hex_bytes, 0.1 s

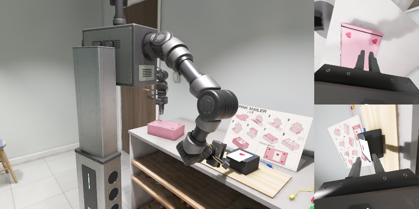R 349 435 866, 78 34 53, -28 94 -19, 33. L 41 388 1455, 1 100 1, 54 -2 84, 13. Base. Camera 542, 0 22 98, 100 -2 0

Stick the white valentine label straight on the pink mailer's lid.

800800800800800800B2F80781F806800800800E21800800800
